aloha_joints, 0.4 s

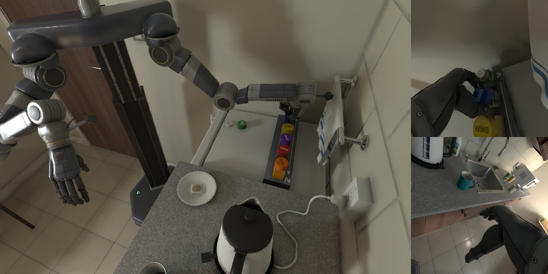R joints 52 63 -78 127 40 -97 58, 426 -158 241, 0 0 -100, 100 0 0, 96, tips 15 -12 123, 21 106 124, 4 106 125, -13 107 122, -28 104 102. L joints 56 55 -5 44 -32 -107 98, 294 691 124, 0 0 -100, 93 -36 0, 44, tips 15 -14 124, 23 -72 125, 6 -73 125, -10 -40 66, -21 -39 59. Torso joints 687. Base. Camera 910 113 791, -68 18 -71, 32 94 -7
[0.975, 0.955, -0.095, 0.771, -0.567, -1.866, 1.717, 0.46, 0.015, -0.014, 0.124, 0.023, -0.072, 0.125, 0.006, -0.073, 0.125, -0.010, -0.040, 0.066, -0.021, -0.039, 0.059, 0.913, 1.103, -1.365, 2.216, 0.692, -1.701, 1.020, 1.00, 0.015, -0.012, 0.123, 0.021, 0.106, 0.124, 0.004, 0.106, 0.125, -0.013, 0.107, 0.122, -0.028, 0.104, 0.102, 0.687, 0.000, 0.000, 0.000]

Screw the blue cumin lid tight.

[1.140, 0.668, -0.236, 1.268, -0.398, -1.574, 0.970, 0.28, 0.015, -0.026, 0.123, 0.023, -0.067, 0.124, 0.006, -0.067, 0.124, -0.010, -0.040, 0.064, -0.021, -0.039, 0.058, 0.911, 1.104, -1.364, 2.214, 0.693, -1.701, 1.020, 1.00, 0.015, -0.012, 0.123, 0.021, 0.106, 0.124, 0.004, 0.106, 0.125, -0.013, 0.107, 0.122, -0.028, 0.104, 0.102, 0.687, 0.000, 0.000, 0.000]
